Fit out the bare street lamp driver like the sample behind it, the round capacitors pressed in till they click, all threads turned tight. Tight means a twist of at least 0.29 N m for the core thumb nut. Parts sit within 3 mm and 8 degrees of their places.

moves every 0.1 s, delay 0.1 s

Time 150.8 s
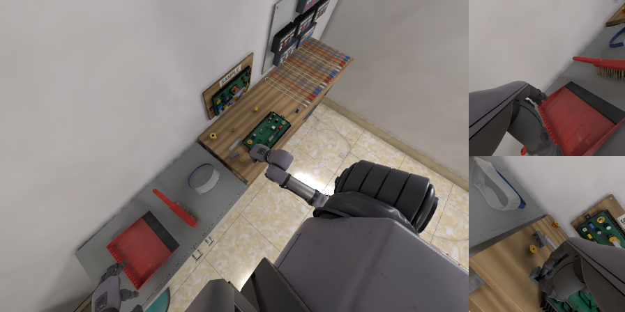C568 R531696327509598516419498558005t515537624i521556625m505558625r489540559l473538554e601640248 L402672199491600499562504422096t515512623i526395624m505394625r484394622l460398603e464618111

R533470538504503503500
R527483548504503503500
R522494556504503503500r500501499l500501498
R520500560504504503500
R517504558504504503500
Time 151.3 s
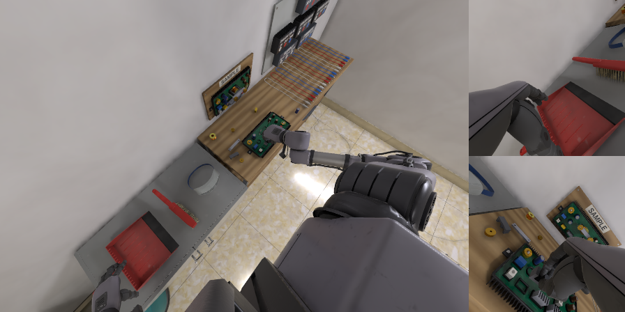C568 R546686350505598521422490562005t515536624i521556625m505558625r488542557l473539552e627613283 L403672200491600499562504422096t515512623i526395624m505394625r484394622l460398603e464618111

R506515551504504502500
R492527541504503502500
R484530525503502502500
R486525514502501501500
R493515507
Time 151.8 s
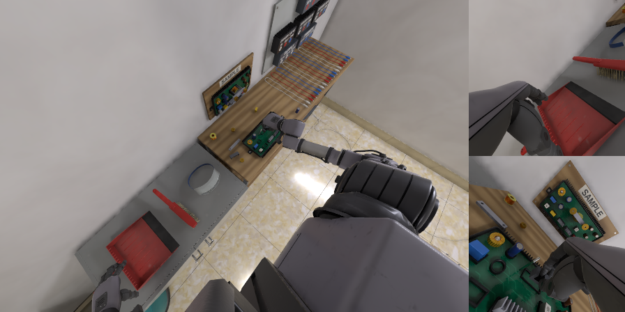C568 R546696372502596527426484565005t515536624i521556625m505558625r488542556l472539551e616624287 L402672199491600499562504422096t515512623i526395624m505394625r484394622l460398603e464618111

R497506502501501500500
hold
hold
R499502499500500501500
R498504498
